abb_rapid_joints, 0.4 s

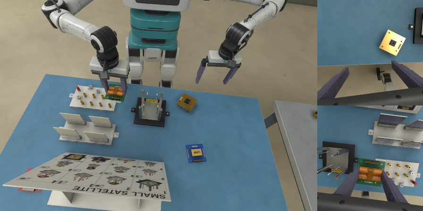R joints 87 31 -76 81 -95 102 57, 533 -174 1004, 0 0 -100, -14 -99 0, 63. L joints 109 54 -108 105 100 -85 49, 449 269 989, 0 0 -100, 0 -100 0, 128. Torso joints 388. Base. Camera 959 -50 1603, -51 8 -86, 2 100 8
T_ROB_R: MoveAbsJ [86.7,30.7,-75.7,80.9,-94.9,102.2,57.4], vmax, fine, tool0;
T_ROB_R: g_MoveTo 63.2;
T_ROB_L: MoveAbsJ [108.9,54.3,-107.8,105.5,99.9,-85.0,49.1], vmax, fine, tool0;
T_ROB_L: g_MoveTo 128.0;
Set_torso [388.2];
Set_base [0.0,0.0,0.0];

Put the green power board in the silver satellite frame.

T_ROB_R: MoveAbsJ [90.1,14.5,-76.9,68.9,-95.1,102.3,61.0], vmax, fine, tool0;
T_ROB_R: g_MoveTo 53.2;
T_ROB_L: MoveAbsJ [108.9,54.4,-107.8,105.5,99.9,-85.0,49.0], vmax, fine, tool0;
